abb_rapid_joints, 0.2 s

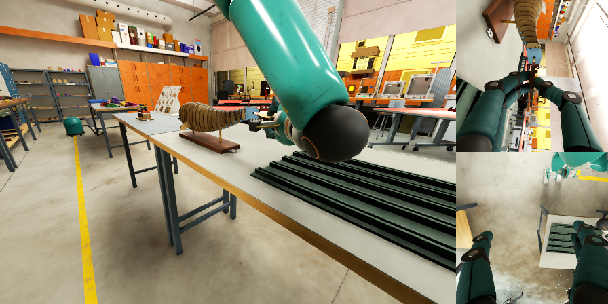R joints 20 146 20 88 -31 110 111, 291 -329 1333, 0 0 -100, 0 100 0, 126, tips 0 -75 146, 12 74 147, -12 74 147. L joints 113 33 -130 100 -138 106 150, 584 270 997, 68 73 -6, 3 5 100, 0, tips 0 9 145, 12 -8 146, -12 -8 146. Torso joints 471. Base. Head 41 20. Camera 178 61 1063, 71 62 -34, 66 -75 0
T_ROB_R: MoveAbsJ [19.5,146.4,19.5,87.5,-30.6,109.7,111.4], vmax, fine, tool0;
T_ROB_R: g_MoveTo 126.1;
T_ROB_R: Set_thumb [0.0,-74.9,145.6];
T_ROB_R: Set_index [11.5,73.6,146.7];
T_ROB_R: Set_middle [-11.5,73.6,146.7];
T_ROB_L: MoveAbsJ [112.7,33.0,-130.1,99.7,-137.9,106.3,150.2], vmax, fine, tool0;
T_ROB_L: g_MoveTo 0.0;
T_ROB_L: Set_thumb [0.0,9.1,144.6];
T_ROB_L: Set_index [11.5,-7.7,146.2];
T_ROB_L: Set_middle [-11.5,-7.8,146.3];
Set_torso [471.0];
Set_base [0.0,0.0,0.0];
Set_head [41.2,20.0];

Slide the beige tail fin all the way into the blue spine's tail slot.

T_ROB_L: MoveAbsJ [112.7,33.8,-130.5,99.7,-138.4,105.8,150.1], vmax, fine, tool0;
T_ROB_L: Set_thumb [0.0,-14.6,130.7];
T_ROB_L: Set_index [11.5,11.7,135.9];
T_ROB_L: Set_middle [-11.5,11.6,136.9];
Set_head [41.1,20.0];
